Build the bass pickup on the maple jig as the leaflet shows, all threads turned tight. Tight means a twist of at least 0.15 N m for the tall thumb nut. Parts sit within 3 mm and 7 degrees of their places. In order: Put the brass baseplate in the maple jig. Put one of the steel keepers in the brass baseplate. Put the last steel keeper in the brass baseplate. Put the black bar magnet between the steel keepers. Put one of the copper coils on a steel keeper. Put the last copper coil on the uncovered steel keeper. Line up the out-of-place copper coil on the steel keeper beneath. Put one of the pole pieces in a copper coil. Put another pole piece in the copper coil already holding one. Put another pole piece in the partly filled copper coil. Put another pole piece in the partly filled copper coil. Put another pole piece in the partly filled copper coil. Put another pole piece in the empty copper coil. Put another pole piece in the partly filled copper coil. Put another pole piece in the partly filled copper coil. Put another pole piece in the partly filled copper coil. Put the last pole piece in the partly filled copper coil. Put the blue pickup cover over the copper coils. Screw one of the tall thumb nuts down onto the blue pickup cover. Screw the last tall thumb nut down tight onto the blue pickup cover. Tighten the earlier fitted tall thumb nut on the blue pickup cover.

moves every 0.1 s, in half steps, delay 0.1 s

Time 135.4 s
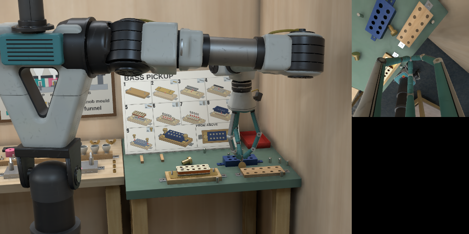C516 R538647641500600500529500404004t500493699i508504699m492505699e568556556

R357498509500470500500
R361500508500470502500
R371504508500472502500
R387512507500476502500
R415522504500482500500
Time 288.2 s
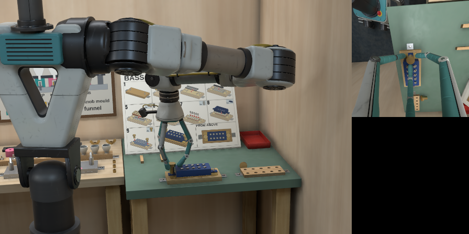C516 R493654644500600500516500599033t500477700i520512700m481511699e559568583

R498498498500352500500e504484499
R498498498500352500500
R498498498500354500500
R498498498500354500500
R498496498500354498500
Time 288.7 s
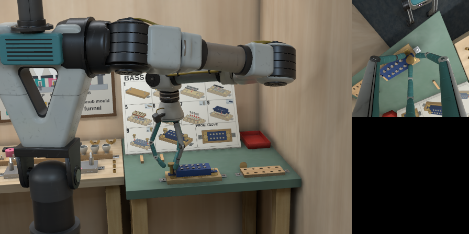C516 R493654644500600500432500573033t500477700i520512700m481511699e559566584

R498496498500352498500e502484502
R498498498500352498500
R498498498500352500500
R498498498500354500500
R498498498500354500500
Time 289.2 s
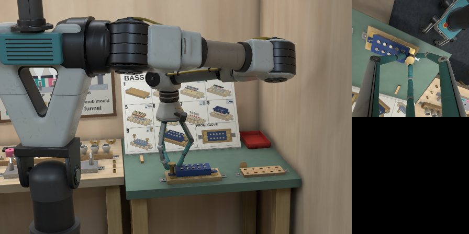C516 R493654644500600500402500480033t500477700i520512700m481511699e560564584

R498496498500354500500e502486500
R498498498500352500500
R498498498500352500500
R498498498500354500500e500486502
R498498498500354498500
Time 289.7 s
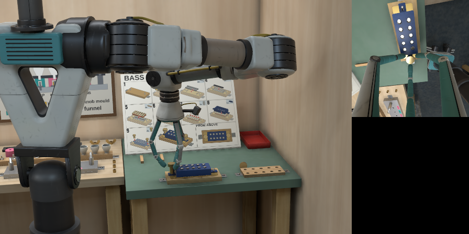C516 R493654644500600500475500403033t500477700i520512700m481511699e560561585

R498496498500354498500
R498498498500352500500
R497498496500352500500e504484497
R498498498500378500500
R498496498500420500500
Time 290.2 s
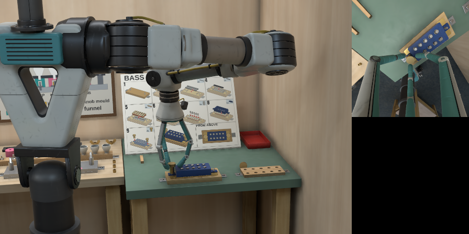C516 R493654644500600500565500424033t500477700i520512700m481511699e560559586

hold
hold
hold
hold
Rt500503500i497498500m501499501
Rt500509500i492495500m506496501
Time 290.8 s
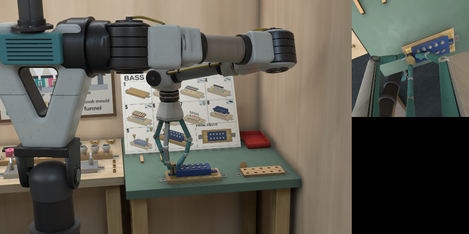C516 R493654644500600500573500431032t500478700i519511700m481511699e560558586

Rt500512500i489493500m510494500
Rt500507500i494497500m507496500
Rt500504498i494497497m505498498
Rt500508496i488493494m510494495
R498500498500508500500t500509496i487492494m511493495
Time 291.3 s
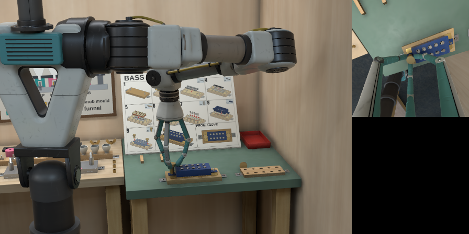C516 R493654644500600500573500431021t500484700i515509700m486508700e560558586

R498498498500546500500i488493495m510494496
R498498498500588500500
R498498498502624500500
R498498498502640500500
R497498496500644500500e502508491
